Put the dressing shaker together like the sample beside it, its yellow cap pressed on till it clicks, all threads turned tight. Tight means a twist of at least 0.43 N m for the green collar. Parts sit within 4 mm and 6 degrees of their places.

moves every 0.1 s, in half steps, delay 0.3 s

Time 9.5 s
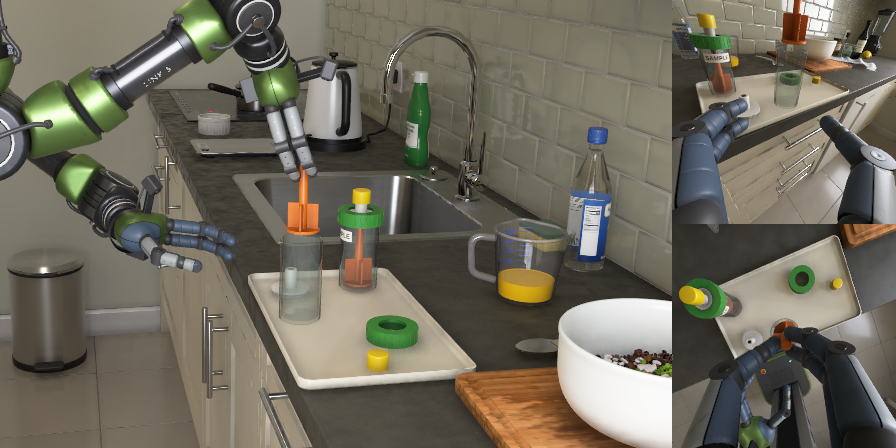C516 R490571565532595494494496400003t500489645i512509647m488508647e396558536 L457608580591517462462500408080t500549645i512452647m488452647e348556653

R500528496
R497544499
R496560500
R496572502
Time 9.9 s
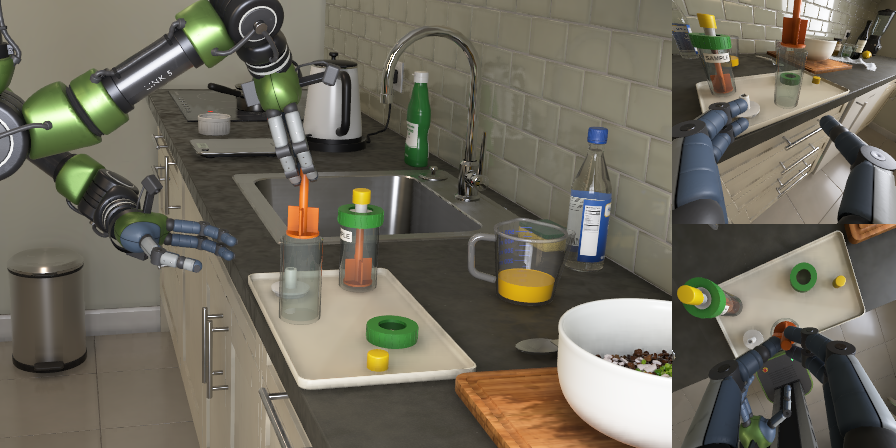C516 R490573565531595496494498400003t500489645i512509647m488508647e396558536 L457608580591517462462500408080t500549645i512452647m488452647e348556653

R496578502
R498572501
R498564501t500502499m500499499
R498542501t500501500i500499500m500499500
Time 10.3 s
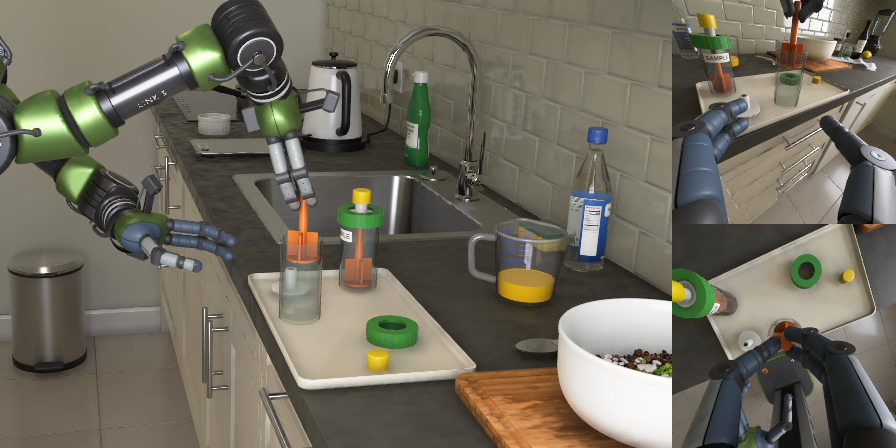C516 R490582565530595496494498400003t500489645i512509647m488508647e393558536 L457608580591517462462500408080t500549645i512452647m488452647e348556653

Rt500499500i500501500m500501500
Rt500498500i500502500m500502500
Rt500496500i500504500m500504500
Rt500496500i500504500m500504500
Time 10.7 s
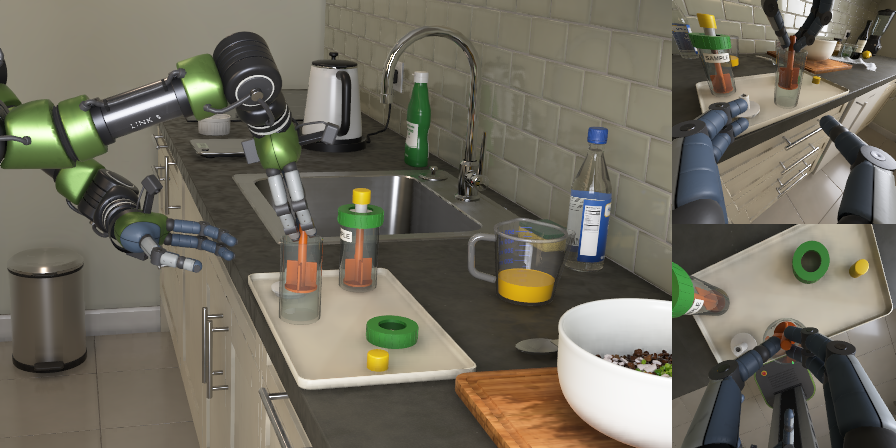C516 R491592565530595496494498400003t500488646i512509647m488509647e390558535 L457608580591517462462500408080t500549645i512452647m488452647e348556653

Rt500498500i500504500m500504500
hold
hold
hold
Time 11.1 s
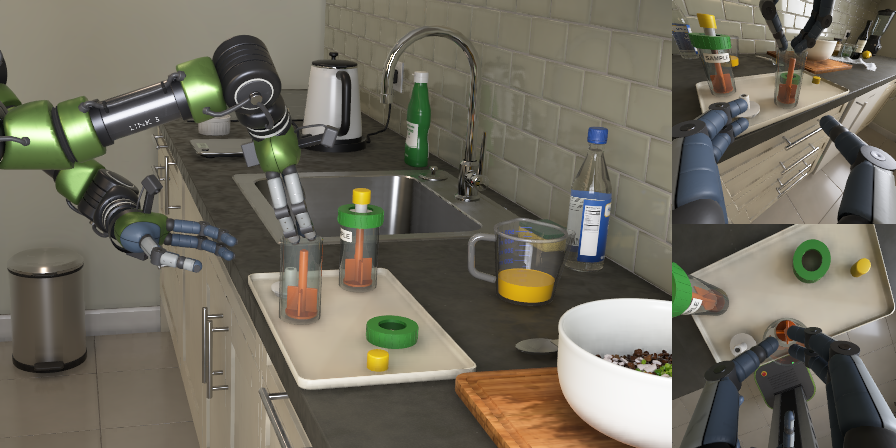C516 R490593565530595496494498400011t500485646i512513647m488512647e389558535 L457608580591517462462500408080t500549645i512452647m488452647e348556653

R497480499
R496464502502498499500t500496500i500504500m500504500
R494456512501492497500t500495500i500505500m500505500
R491462527502484495500
R487472551503472492500
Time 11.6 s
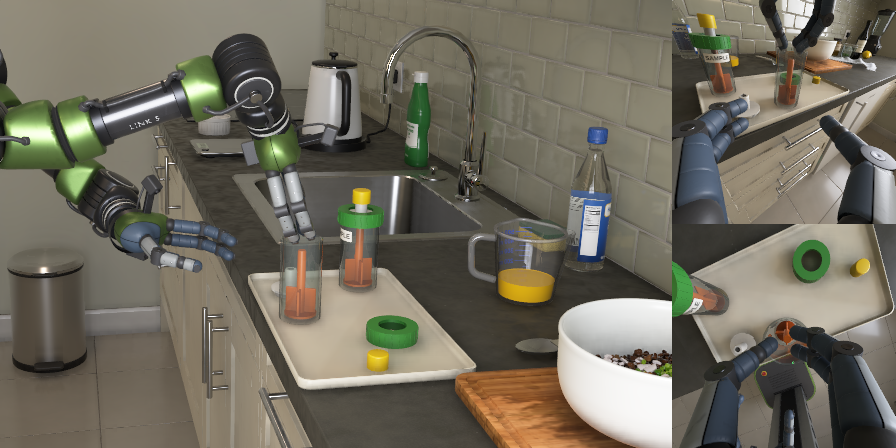C516 R490591565530595497494498400013t500485646i512515647m488514647e389558535 L457608580591517462462500408080t500549645i512452647m488452647e348556653

R484482568504464489500
R482496582503458488500
R479514586503456488500
R481538580504460489500
